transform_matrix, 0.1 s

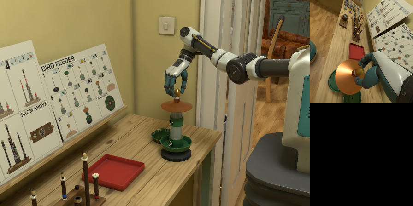R 576 -426 1055, -1 1 -100, 43 90 0, 39, tips 15 20 124, 24 73 125, 7 74 125, -10 40 66, -21 39 59. Base. Camera -52 1034 1623, 42 -83 -36, -89 -45 0
matrix: -0.905 0.426 -0.008 0.576 0.426 0.905 0.006 -0.426 0.010 0.002 -1.000 1.055; gripper: 0.039; thumb: 0.015 0.020 0.124; index: 0.024 0.073 0.125; middle: 0.007 0.074 0.125; ring: -0.010 0.040 0.066; little: -0.021 0.039 0.059
base: 0.000 0.000 0.000

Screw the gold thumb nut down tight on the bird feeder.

matrix: -0.905 0.426 -0.008 0.576 0.426 0.905 0.002 -0.427 0.008 -0.001 -1.000 1.056; index: 0.023 0.074 0.125; little: -0.021 0.040 0.060
